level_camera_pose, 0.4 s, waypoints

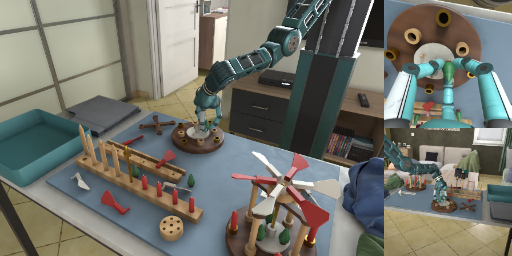R 56 495 834, -1 100 0, 62 1 -78, 18, tips 0 -17 152, 16 9 152, -14 8 152. Base. Camera 566, 0 52 86, 100 -1 0
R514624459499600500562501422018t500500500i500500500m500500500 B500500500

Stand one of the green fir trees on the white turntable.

R514625459499600500562501422003t500512494i484491491m516490491
